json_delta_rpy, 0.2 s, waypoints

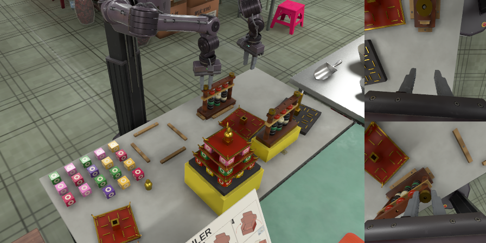R 452 -124 987, 0 0 -100, -78 -63 0, 23. L 551 135 988, 0 0 -100, -90 44 0, 38. Base. Camera 933 -1152 1812, -37 64 -67, 86 50 0

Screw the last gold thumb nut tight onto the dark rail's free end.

{"right": {"position": {"x": 0.0, "y": 0.1, "z": 0.3}, "rotation": {"roll": 0.0, "pitch": 0.1, "yaw": -26.5}, "grip": 0.00}, "left": {"position": {"x": 0.2, "y": 0.0, "z": 0.2}}, "base": {"forward": 0.1, "left": 0.0, "turn_left": 0.0}}
